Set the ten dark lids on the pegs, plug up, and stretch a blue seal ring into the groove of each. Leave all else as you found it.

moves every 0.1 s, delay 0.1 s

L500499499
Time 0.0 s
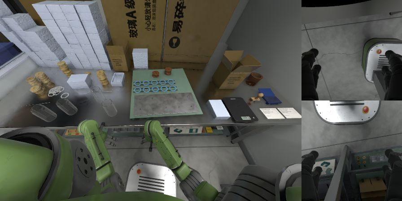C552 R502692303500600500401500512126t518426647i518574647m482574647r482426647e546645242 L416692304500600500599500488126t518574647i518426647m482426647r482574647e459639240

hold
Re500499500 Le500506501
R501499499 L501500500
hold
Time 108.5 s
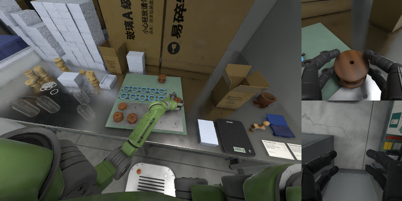C552 R625699236500600500505500600057t518463647i518537647m482537647r482463647e548640238 L549645359566547559566500425046t518531647i518469647m482466647r482534647e462635264

L507499490m500523494r500478495
hold
Lm500524494r500477494
hold
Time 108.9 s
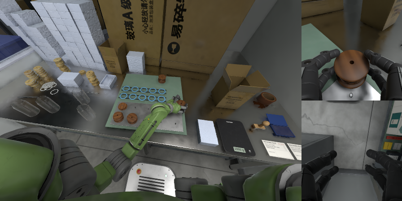C552 R625699236500600500505500600057t518463647i518537647m482537647r482463647e548640238 L552645355568547556563501422046t518531647i518469647m482466647r482534647e462635263

Lr500476494
L495500496500500499500m500525494
L488502490m500525493r500475494
L482503485501500499500m500526493
L480503484502500498500r500474493
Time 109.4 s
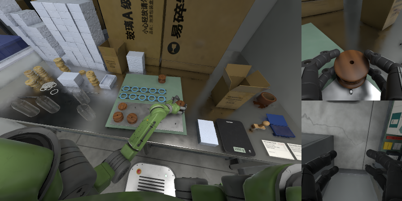C552 R625699236500600500505500600057t518463647i518537647m482537647r482463647e548640237 L550645353569546556563500422046t518531647i518469647m482466647r482534647e460636260

L483502487m500527493
L489502492r500473493
L496503497m500527492
L499507499m500528492
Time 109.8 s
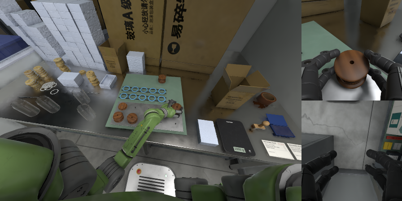C552 R625699236500600500505500600057t518463647i518537647m482537647r482463647e549640238 L544646349570544556563500422046t518531647i518469647m482466647r482534647e455637254

L499508499r500472492
Lm500529492
Lr500471492
hold
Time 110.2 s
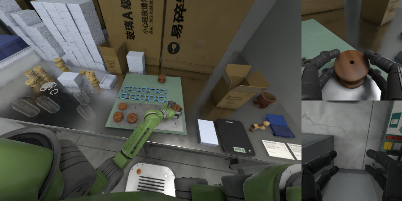C552 R625699236500600500505500600057t518463647i518537647m482537647r482463647e548640238 L544649348570544556563500422046t518531647i518469647m482467647r482534647e454637253

Lm500530491r500470492
L499502499r500470491
L499507499r500469491
L499509500t500506500i500494500m500525493r500475493
Lt500512500i500488500m500518495r500481495
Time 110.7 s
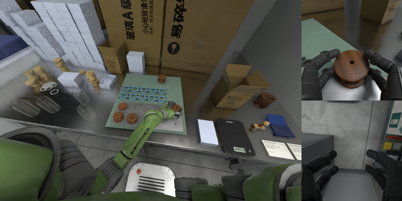C552 R625699236500600500505500600057t518463647i518537647m482537647r482463647e548640238 L544650348570544556563500422046t518531647i518469647m482467647r482534647e454638253

Lt500513500i500486500m500514496r500486496
Lm500512497r500488497
Lm500509497r500490497
L499500499m500507498r500492498
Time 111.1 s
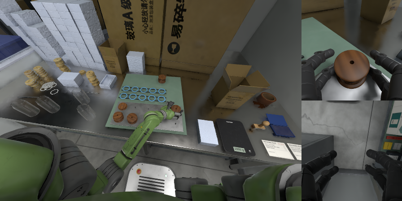C552 R625699236500600500505500600057t518463647i518537647m482537647r482463647e548640238 L544651348570544556563500422071t518544647i518456647m482466646r482534646e454638253

Lm500505499r500494499
Lm500503499r500496499
L499500499m500501500r500498500
Lm500499500r500501500
Lm500498500r500502500
Lm500496500r500504500
Lm500495500r500505500
Lm500494501r500506501
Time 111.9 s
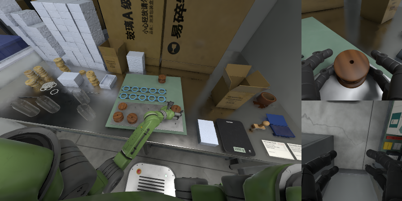C552 R625699236500600500505500600057t518463647i518537647m482537647r482463647e548640238 L544652348570544556563500422074t518545647i518455647m482462646r482538646e454638253

Lm500494501r500506501
Lr500505501
Lm500497500r500503500
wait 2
L491489493
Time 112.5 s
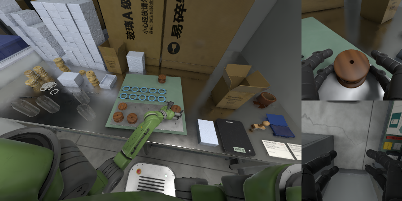C552 R625699236500600500505500600057t518463647i518537647m482537647r482463647e548640238 L544652348570544556563500422074t518545647i518455647m482455647r482545647e454638253

L482478488
L477472494500498500500
L478474508500495500500
L481483529499492500500
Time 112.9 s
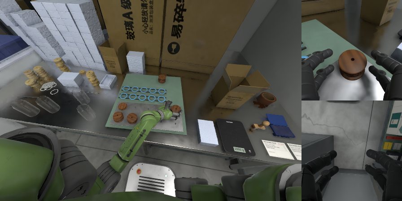C552 R625699236500600500505500600057t518463647i518537647m482537647r482463647e548640238 L538645346569544557564500423074t518545647i518455647m482455647r482545647e451636249

L484494546499490500500
L487498555500489500500
L487499556500489501500
L486499555500488501500
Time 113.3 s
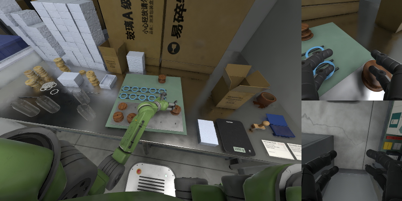C552 R625699236500600500505500600057t518463647i518537647m482537647r482463647e548640238 L531641362561545565573499431074t518545647i518455647m482455647r482545647e456635258

L486499554500488500500
L486499554500488500500
L486499555499488500500
L486499555499488501500
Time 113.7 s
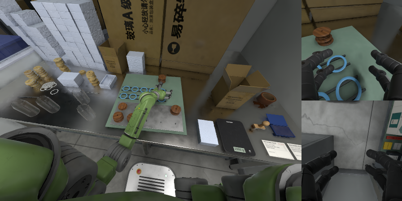C552 R625699236500600500505500600057t518463647i518537647m482537647r482463647e548640238 L525640385550546573583499444074t518545647i518455647m482455647r482545647e462632272

L487499554500489501500
L487499554500489500500
L488499550500489500500
L491498532
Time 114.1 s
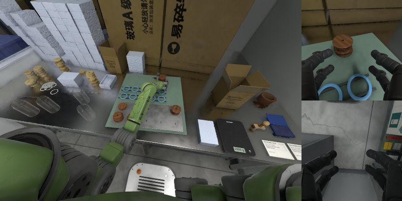C552 R625699236500600500505500600057t518463647i518537647m482537647r482463647e548640237 L519640408538547580591499458074t518545647i518455647m482455647r482545647e467626288

L496499511501497500500
hold
L500499498
L501500501
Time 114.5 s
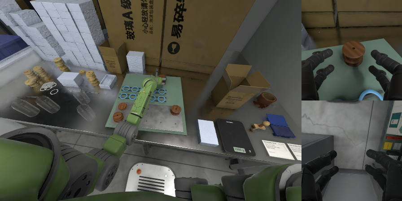C552 R625699236500600500505500600057t518463647i518537647m482537647r482463647e548640237 L517640417533547582593499463074t518545647i518455647m482455647r482545647e469623294

L505508509500500501500
L509515516
L511515519
L509512519
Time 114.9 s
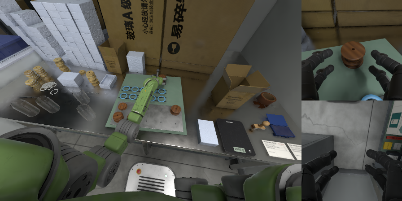C552 R625699236500600500505500600057t518463647i518537647m482537647r482463647e548640237 L519643420532547582593500463074t518545647i518455647m482455647r482545647e471621298

L508507518
L506505516
L506502515
L505502514
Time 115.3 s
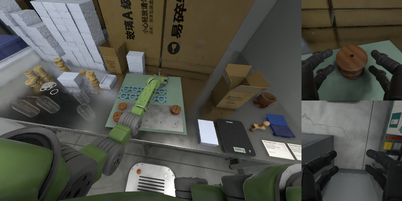C552 R625699236500600500505500600057t518463647i518537647m482537647r482463647e548640237 L523648428532547582593500463074t518545647i518455647m482455647r482545647e474617305

L503500509
L500500503
hold
Lt500497500i500503500m500503500r500498500
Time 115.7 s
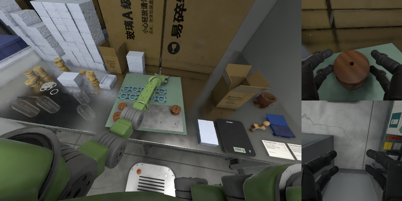C552 R625699235500600500505500600057t518463647i518537647m482537647r482463647e548640237 L525648432532547582593500463074t518545647i518455647m482455647r482545647e475613309

L499499499t500492500i500508500m500508500r500492500
Lt500488500i500512500m500512500r500488500
Lt500489500i500512500m500512500r500488500
Lt500497499i500506499m500506499r500495499
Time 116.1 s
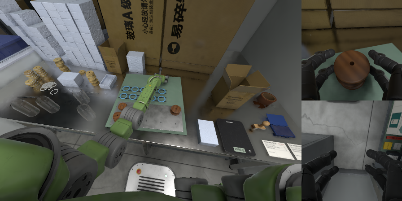C552 R625699236500600500505500600057t518463647i518537647m482537647r482463647e548640237 L525648433532547582593500463061t518538647i518461647m482461647r482539647e476613309

Lt500496498i500508498m500509498r500491498
Lt500492498i500513497m500515497r500485497
Lm500516497r500484497
Lt500490498i500512497m500519496r500481496
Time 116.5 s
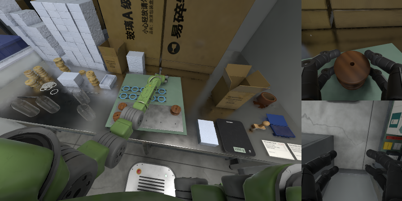C552 R625699236500600500505500600057t518463647i518537647m482537647r482463647e548640237 L525648433532547582593500463042t518530645i518472645m482465646r482534646e476613309

Lt500504502i500492503m500504501r500497501
Lr500496500
Li500489503m500505500r500495500
hold
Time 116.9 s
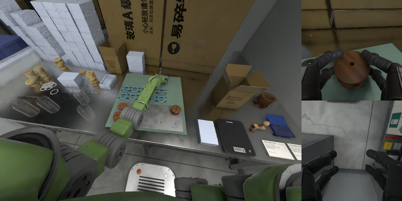C552 R625699236500600500505500600057t518463647i518537647m482537647r482463647e548640237 L525648433532547582593500463038t518528646i518473646m482465647r482535647e476613309

Lt500501500m500507499r500493499
Lm500507499
Lm500508499r500492499
Lm500509499r500491499
Lr500490499
Lm500510499
L499498499r500489499
L499487499m500511498
L500476496m500512498r500488498
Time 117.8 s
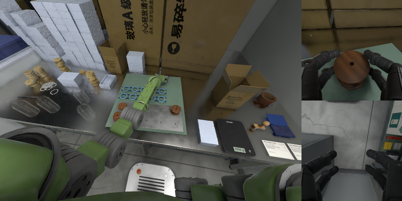C552 R625699236500600500505500600057t518463647i518537647m482537647r482463647e548640237 L525648432532547582593500463046t518531647i518469647m482466647r482534647e475613309

L504473482501502500500r500488498
L507483466500505500500m500513498r500487498
L510491455500507500500m500514497r500487497
L511496452500507500500r500486497e493524465
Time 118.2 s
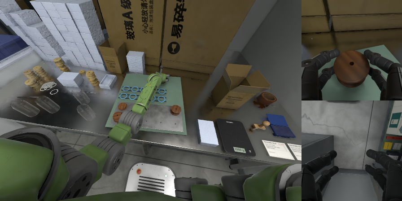C552 R625699235500600500505500600057t518463647i518537647m482537647r482463647e548640237 L526640425534547581592500461046t518531647i518469647m482466647r482534647e474616303

L511500450500507500500m500515497e492524464
L512500450500508500500r500485497e491520465
L512499450500508500500m500516497e491516466
L511499450500508499500m500516496r500484496e490515468
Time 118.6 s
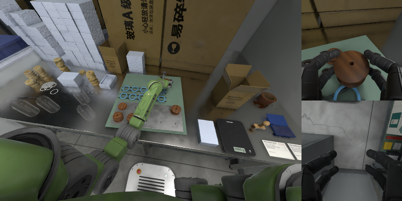C552 R625699236500600500505500600057t518463647i518537647m482537647r482463647e548640237 L531640405542547577587501452046t518531647i518469647m482466647r482534647e471625289

L511500450500508499500m500517496
L512500450500507500500r500483496
L512500450500507500500m500518496
L512500450500508500500r500482496
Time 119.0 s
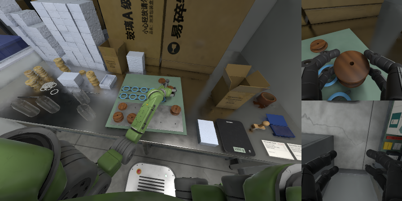C552 R625700236500600500505500600057t518463647i518537647m482537647r482463647e548640237 L536640385550547573582501443046t518531647i518469647m482466647r482534647e467631275

L512500450500508499500m500519495r500482495
L511500451500508499500r500481495
L511500450500508500500m500520495
L512499450500508500500r500480495
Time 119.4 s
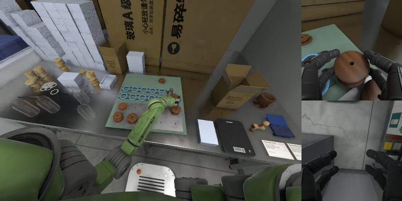C552 R625700236500600500505500600057t518463647i518537647m482537647r482463647e548640238 L541640364558547567576500435046t518531647i518469647m482466647r482534647e461634263

L512500450500508500500m500520495r500479495
L512500450500508500500m500521495
L512500450500508499500r500478495
L511500453500507499500
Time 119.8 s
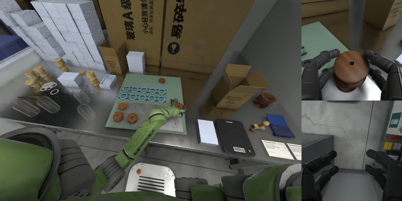C552 R625700236500600500505500600057t518463647i518537647m482537647r482463647e548640238 L547640344564547561568501427046t518531647i518469647m482467647r482534647e455635254

L507500469m500522494r500477494
L502499488500502500500
Lm500523494r500476494
hold
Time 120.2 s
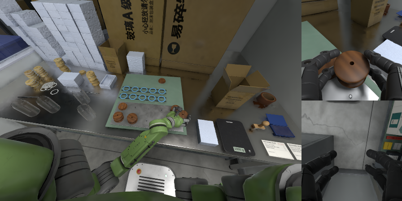C552 R625699236500600500505500600057t518463647i518537647m482537647r482463647e548640238 L550640331568547557564501423046t518531647i518469647m482467647r482534647e450635249

Lm500524494r500475494
hold
L495500496r500474493
L488502491500500499500m500525493
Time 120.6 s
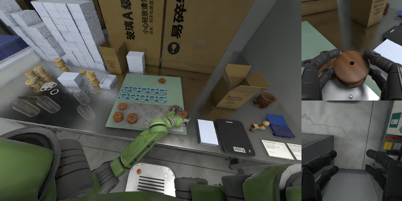C552 R625700236500600500505500600057t518463647i518537647m482537647r482463647e548640238 L550641331568547556563501423046t518531647i518469647m482467647r482534647e450635249

L483503486501500498500r500473493
L481504485502500498500m500526493
L484508487502500498500
L490514493r500472492
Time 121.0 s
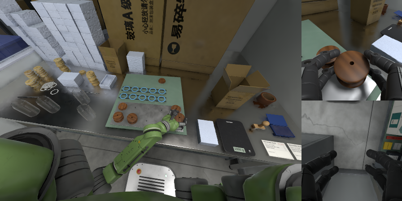C552 R625699236500600500505500600057t518463647i518537647m482537647r482463647e549640238 L543642326569544557563501423046t518531647i518469647m482467647r482534647e444634243

L495515497m500527493
L497509498r500471492
L498505498m500528492
L498506498r500470492
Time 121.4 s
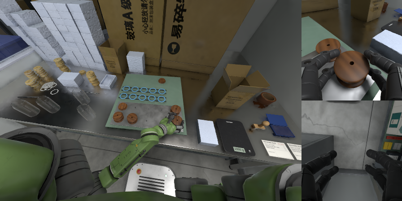C552 R625700236500600500505500600057t518463647i518537647m482537647r482463647e548640238 L541647324569544557563501423046t518531647i518469647m482466647r482534647e440635240

L499507499r500470491
Lm500529492
Lr500469491
L499500500m500530491
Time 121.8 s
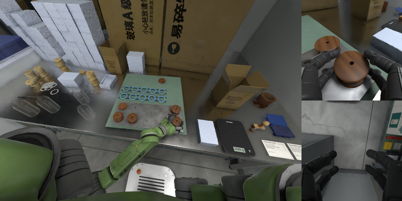C552 R625699236500600500505500600057t518463647i518537647m482537647r482463647e548640238 L541649324569544557563501423046t518531647i518469647m482466647r482533647e439635240

Lr500469490
L499503500m500531491r500468490
L499507499
L499508499t500506500i500494500m500526493r500474492
L500505500t500512500i500489500m500519495r500480494
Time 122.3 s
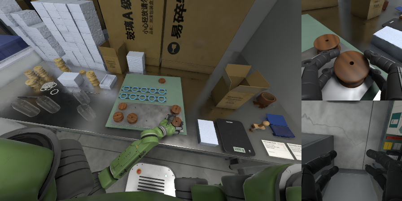C552 R625700236500600500505500600057t518463647i518537647m482537647r482463647e548640238 L541651324569544557563501423046t518531647i518469647m482466647r482533647e439635239

Lt500514500i500486500m500515496r500485496
Lt500509500i500490500m500513497r500487497
Lm500511497r500489497
Lm500509498r500491498
